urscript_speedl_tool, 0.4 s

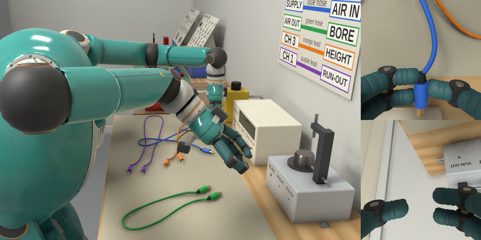R 143 344 690, 73 67 -13, 14 3 99, 23, tips 0 -21 129, 12 19 130, -12 19 130. L 124 460 1247, 0 100 -1, -4 1 100, 7, tips 0 14 129, 12 -9 130, -12 -12 130. Base. Camera 512, 1 34 94, 100 -2 0

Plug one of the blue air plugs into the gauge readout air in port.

speedl(in_tool([0.000, 0.000, 0.000, 0.00, 0.00, 0.00]), a=5) # right
rq_move(208) # right
set_thumb([0.000, 0.000, 0.000]) # right
set_index([0.000, 0.000, 0.000]) # right
set_middle([0.000, 0.000, 0.000]) # right
speedl(in_tool([-0.056, 0.006, 0.032, 0.00, 0.02, -0.03]), a=5) # left
rq_move(255) # left
set_thumb([0.000, 0.000, 0.000]) # left
set_index([0.000, 0.000, 0.000]) # left
set_middle([0.000, 0.000, 0.000]) # left
set_base([0.000, 0.000, 0.000])
